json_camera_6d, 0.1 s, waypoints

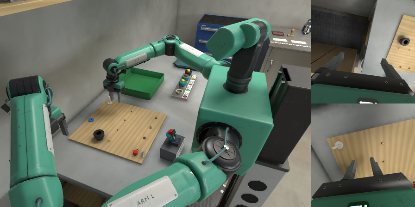R -232 -26 1134, 0 80 60, 92 23 -30, 41. L -335 133 625, -3 80 60, 35 -55 75, 110. Camera 767, 2 -80 -60
{"right": {"position": [-0.232, -0.026, 1.134], "rotation": [0.382, -0.553, 0.741, 0.924, 0.230, -0.305], "gripper": 0.041}, "left": {"position": [-0.335, 0.133, 0.625], "rotation": [-0.935, -0.235, 0.265, 0.353, -0.555, 0.753], "gripper": 0.110}}

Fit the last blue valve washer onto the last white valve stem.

{"right": {"position": [-0.320, 0.006, 1.088], "rotation": [0.383, -0.554, 0.739, 0.924, 0.243, -0.296], "gripper": 0.041}, "left": {"position": [-0.335, 0.133, 0.625], "rotation": [-0.936, -0.226, 0.271, 0.352, -0.555, 0.753], "gripper": 0.110}}
